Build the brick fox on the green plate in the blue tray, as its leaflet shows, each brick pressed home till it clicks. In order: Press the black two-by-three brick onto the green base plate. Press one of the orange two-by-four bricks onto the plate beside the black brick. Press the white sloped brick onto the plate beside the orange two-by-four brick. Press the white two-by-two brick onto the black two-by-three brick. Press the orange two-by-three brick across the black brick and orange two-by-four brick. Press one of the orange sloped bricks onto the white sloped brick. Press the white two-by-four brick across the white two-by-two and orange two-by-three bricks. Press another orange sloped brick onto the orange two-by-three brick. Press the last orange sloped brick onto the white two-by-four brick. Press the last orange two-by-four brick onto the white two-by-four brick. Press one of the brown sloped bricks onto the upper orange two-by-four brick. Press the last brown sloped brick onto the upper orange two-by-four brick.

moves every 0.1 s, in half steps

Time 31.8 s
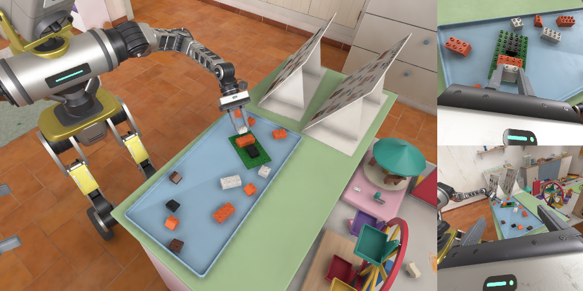C550 R412611304582517555556497417110e330646317 L524683420530567432408500461030e462646513

L500504500
hold
hold
hold
L500502500
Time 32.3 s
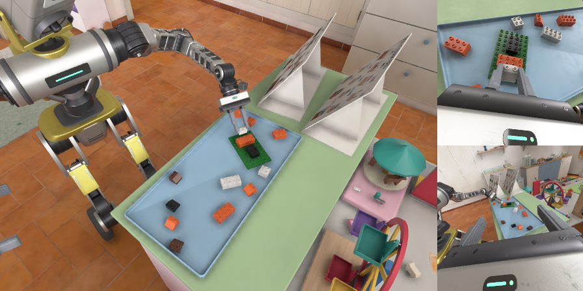C550 R412611304582517555556497417110e330646317 L524684420529567432408500461030e462646513

hold
hold
hold
L500512498
L502524498500500502500
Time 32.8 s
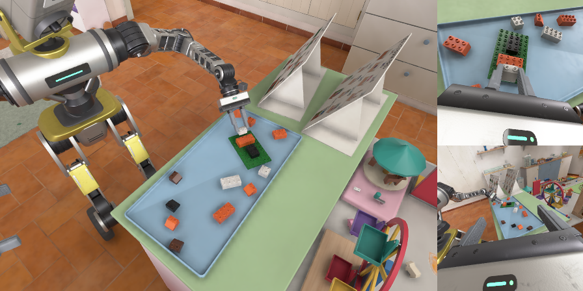C550 R412611304582517555556497417110e330646317 L524685420529567432408500461030e462647513

L502524496
L502516496
L502510498
L500508500
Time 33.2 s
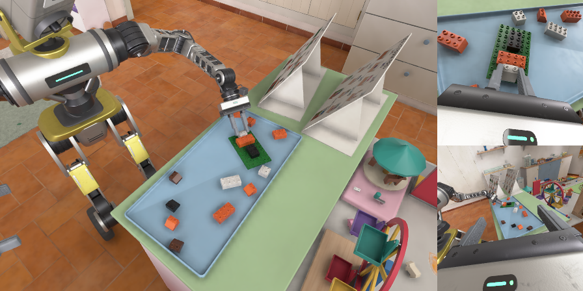C550 R412611304582517555556497417110e330646317 L525689419529567432408499461030e463647512

L500506500
L500508500
L498514502502500502500
L496524504506500504500
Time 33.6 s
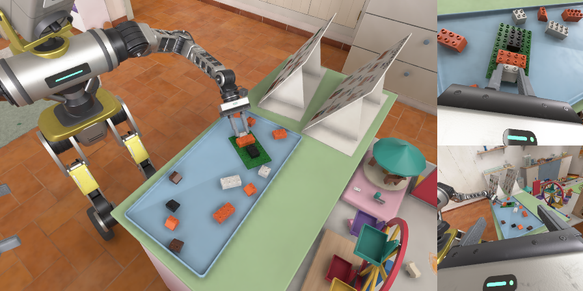C550 R412611304582517555556497417110e330646317 L525690419529567431408500461030e463648512

L494534506508500506500
L492540508508500508500
L492542508
L492540508
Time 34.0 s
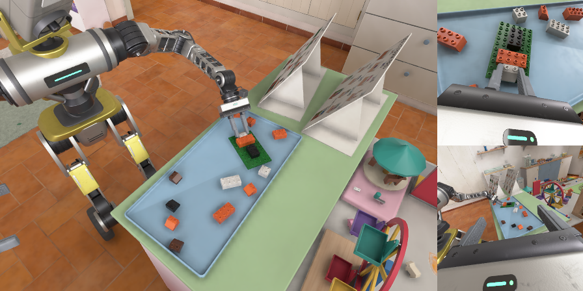C550 R411611304582516555556497417110e330646318 L525690419529567432408500461030e463648512

L496526506506500504500
L498510502502500502500
L498506502
hold
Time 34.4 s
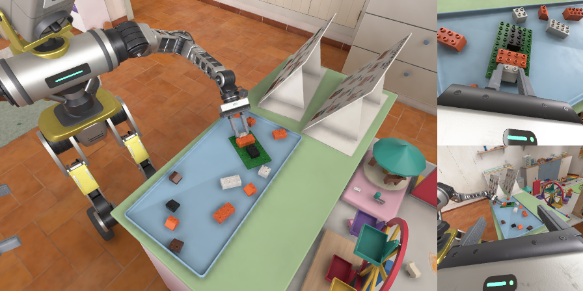C550 R412612304582517555556497417110e330646317 L525690419529567432408500461030e463648512

hold
L500500500500500500500
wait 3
L500500500500500500522
hold
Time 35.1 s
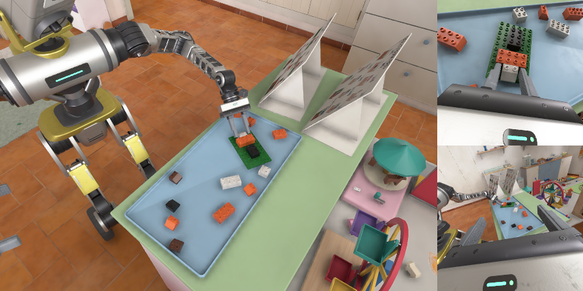C550 R412611304582517555556497417110e330646317 L525690419529567432408500461052e463648512

hold
hold
L500498500
L502478496500498500500
L504452490500496500500
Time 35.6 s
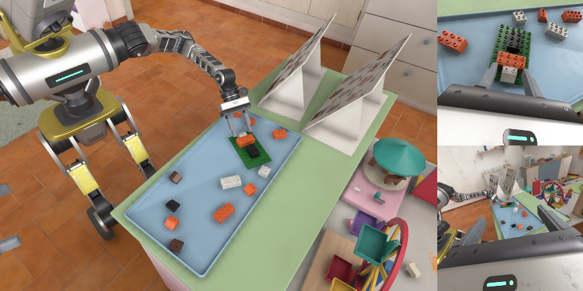C550 R412611304582517555556497417110e330646317 L525687419530567432408500460052e463648512

L516450464504486502500
L527464436506474504500
L533478430506470504500
L529486438504474504500e576478451
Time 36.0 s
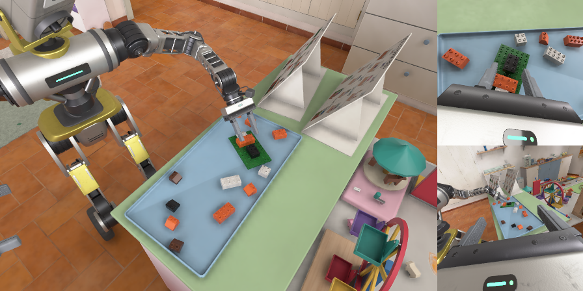C550 R412612304582517555556497417110e330646317 L530680406539571441417500444052e476645505

L526492444504476504500e566484447
L526496448504476502500e551504440
L526498446502476502500e535532430
L526502444502476504500
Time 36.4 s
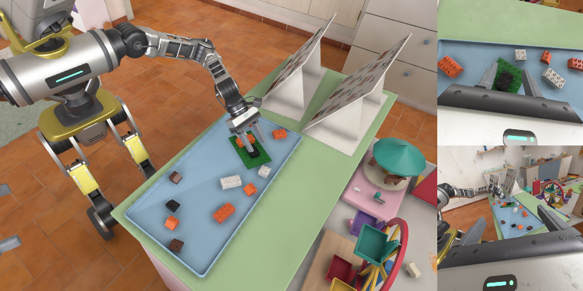C550 R412611304582517555556497417110e330646317 L536680395547573451428500430052e487646492

L529504432504472506500
L531510426504470506500
L523516436504474504500
L516524456502482502500
